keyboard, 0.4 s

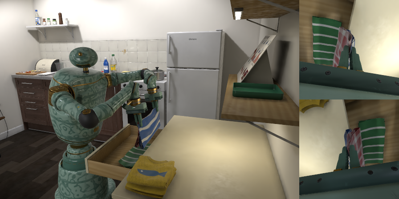R -65 465 1130, 16 98 -6, -92 17 35, 5. L 35 466 1389, 17 98 -6, 92 -18 -34, 5. Base. Camera 1392, -1 27 96, 100 2 0

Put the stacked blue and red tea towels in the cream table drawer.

R> a12 f38 w5 l2 x5 L> a10 f37 w4 l1 x5
